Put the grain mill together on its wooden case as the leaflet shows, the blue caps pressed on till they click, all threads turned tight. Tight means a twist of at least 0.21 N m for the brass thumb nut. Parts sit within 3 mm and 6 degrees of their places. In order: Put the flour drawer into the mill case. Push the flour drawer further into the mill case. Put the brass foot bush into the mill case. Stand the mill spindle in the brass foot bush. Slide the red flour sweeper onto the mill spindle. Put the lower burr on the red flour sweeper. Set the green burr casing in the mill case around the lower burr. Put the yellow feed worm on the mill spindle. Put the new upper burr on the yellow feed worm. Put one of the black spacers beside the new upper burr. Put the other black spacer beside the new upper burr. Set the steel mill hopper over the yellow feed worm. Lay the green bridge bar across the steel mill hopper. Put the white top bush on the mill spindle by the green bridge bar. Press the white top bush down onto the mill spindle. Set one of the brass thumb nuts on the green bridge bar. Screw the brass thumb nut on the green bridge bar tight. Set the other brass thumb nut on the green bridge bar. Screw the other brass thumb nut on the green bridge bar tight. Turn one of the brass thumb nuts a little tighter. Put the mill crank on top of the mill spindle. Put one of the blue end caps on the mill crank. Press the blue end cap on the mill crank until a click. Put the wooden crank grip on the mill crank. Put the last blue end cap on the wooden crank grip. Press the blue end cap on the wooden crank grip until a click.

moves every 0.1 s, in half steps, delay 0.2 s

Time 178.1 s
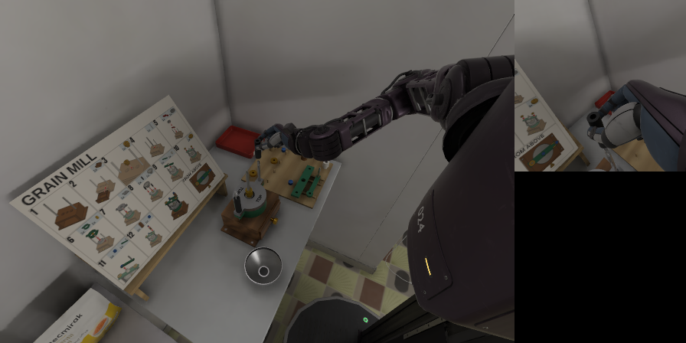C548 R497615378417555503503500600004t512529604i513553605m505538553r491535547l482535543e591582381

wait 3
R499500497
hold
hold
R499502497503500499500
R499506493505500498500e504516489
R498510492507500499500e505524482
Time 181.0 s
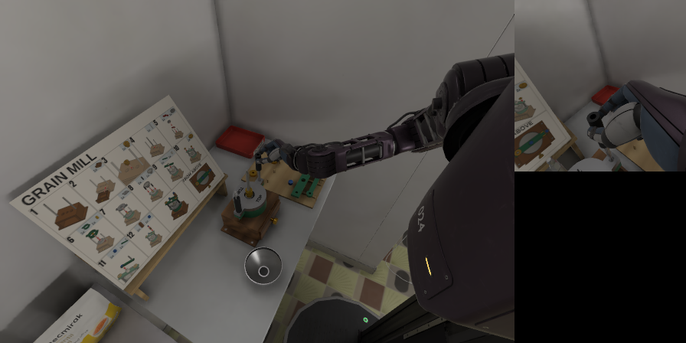C548 R496629377417556505505498600004t512529604i513553605m505538553r491535547l482535543e597599364

R498542499
R498530499
R499522497
hold
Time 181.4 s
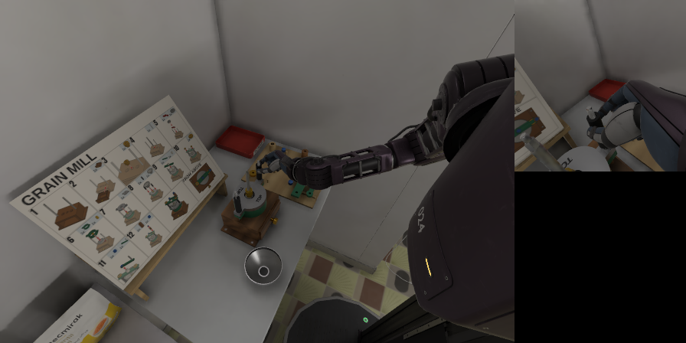C548 R497638377417555505505498600004t513528604i513552605m505538553r491536547l482535543e597604359

R499504497
hold
hold
Rt500507498i501493498
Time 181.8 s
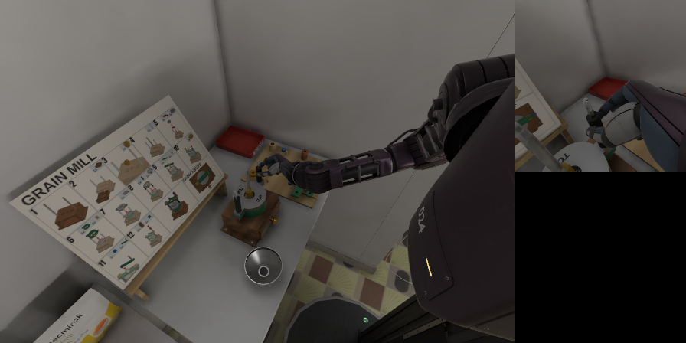C548 R497641377417555505505497600004t514528604i513552605m505538553r491536547l482535543e597605358

R498504499t499500500i500500501
Rt500498500i500502500
R498502499t500496500i500504500
R498498499t500496500i500504499
R501496498
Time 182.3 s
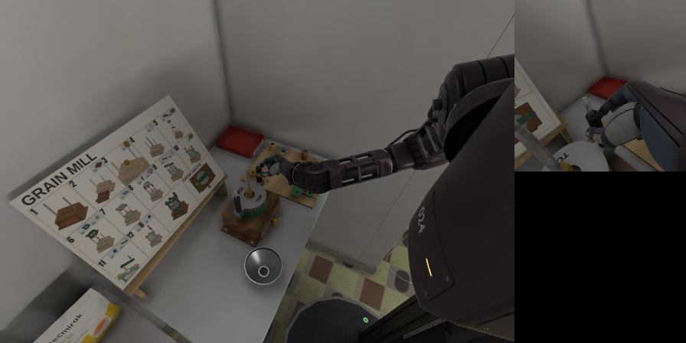C548 R497642377417555505505498600007t514527604i513554605m505538553r491536547l482535543e597605357

R512492500t500496500i500501500m500499504r500500501l501498502
R524490502t499496500m500498506r500498505l500499502
R532490504i500500501m500499507r500499504l500499505
R530492503i500501500m500500505l500499504e533490491
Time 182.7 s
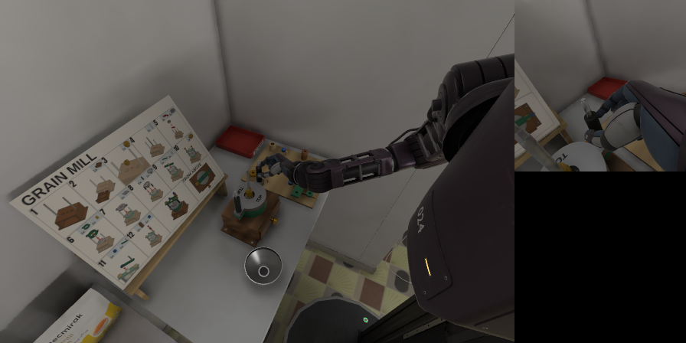C548 R498641377417556505505498600012t513522604i513558605m505537555r491536548l482534544e598604358

R520494502m500500504r500500502l500500503e523496487
Rm500500502
Rm500500502r500500502l501500501
Rr500500502
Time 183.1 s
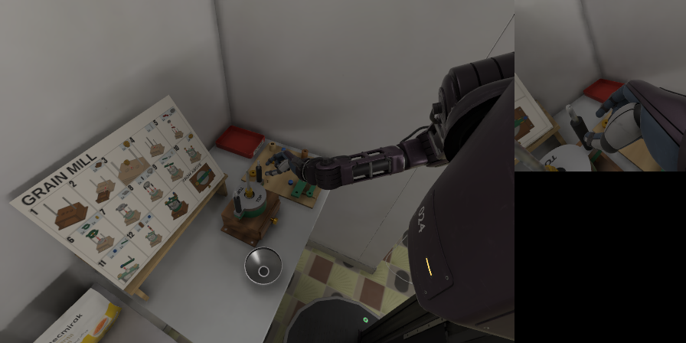C548 R503639378417556505505498600015t513520604i513559605m505536561r491534552l482533548e603602357

hold
Rl500500501
Rt500492500i504505500m499495502r500496503l500499497
Rt500479500i505520500m499499506r500499507
Rt501473499i504520500m499505511r499502510
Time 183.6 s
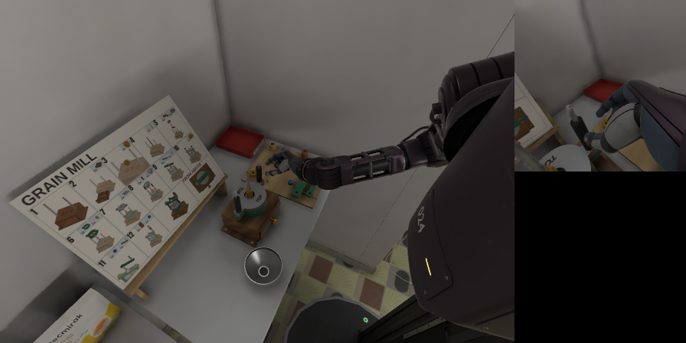C548 R503639378417556505505498600015t513520604i513559605m505536562r491534554l482533549e603602357

Rt501476498i503520499m500505512r499503511
Rt500481496i502520495m500507511r499505511
Ri503519494m500508511r499506511
Ri502519492m499510510r500507511
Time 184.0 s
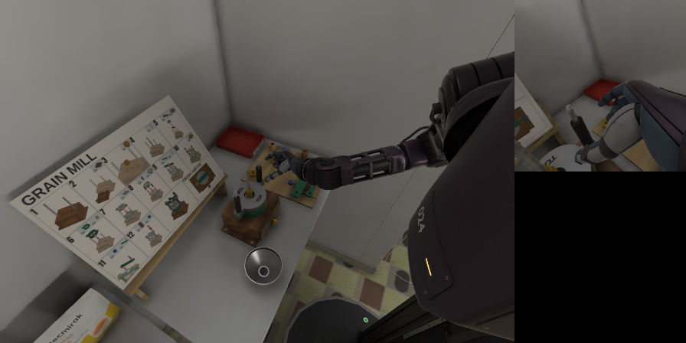C548 R503639378417555505505498600051t513495604i518580605m504538573r491534565l482532546e603602357

Ri502518490m500511510r500509510
Ri501515490m500512509r500510509
Ri501512490m500514508r500511509
Rm500515506r500513508
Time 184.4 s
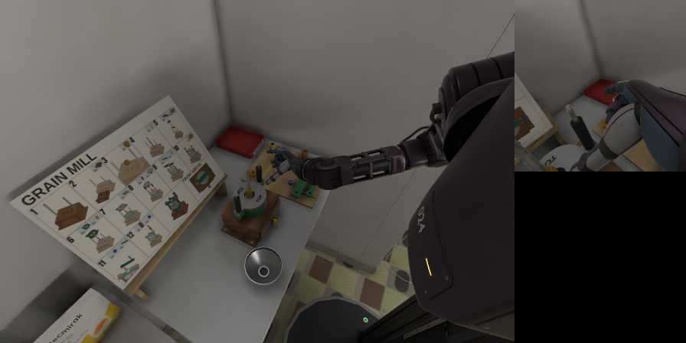C548 R503639378417555505505498600080t513484601i520604596m504549586r490541578l482532546e603602357

Rm500516505r500514507
Rm500517503r499515505
Rm500517502r499516504
Rm499497504r500492503
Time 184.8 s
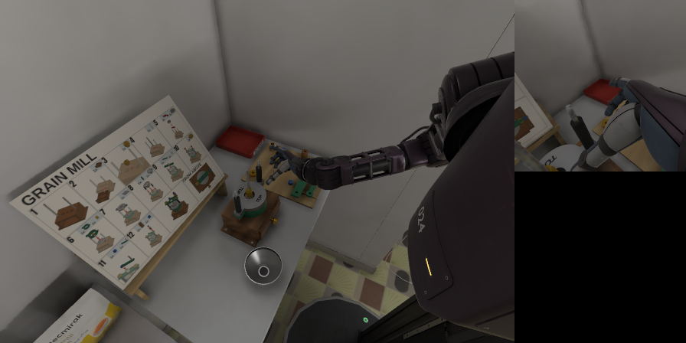C548 R503639378417555505505498600080t513484601i521616587m504567596r490557589l482532546e603602357

Rm499500504r500497504
Rm500508502r500502504
Rm500516500r500517502
Rm500515500r499518501
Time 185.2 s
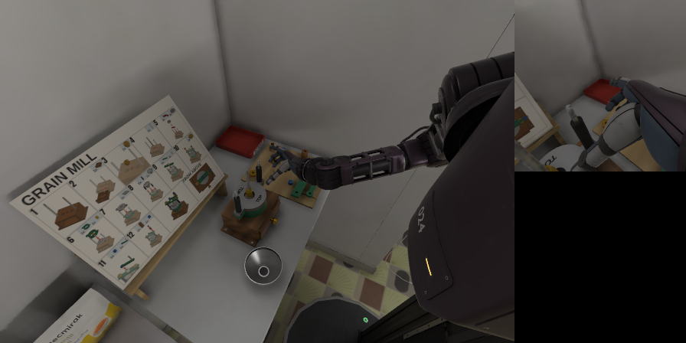C548 R503639378417556505505498600080t513484601i522616586m503575601r490561595l482532546e603602357

Rm500510500r499518499
Rm500508500r499513500
Rm500507500r499510500
Rm500506500r500507500
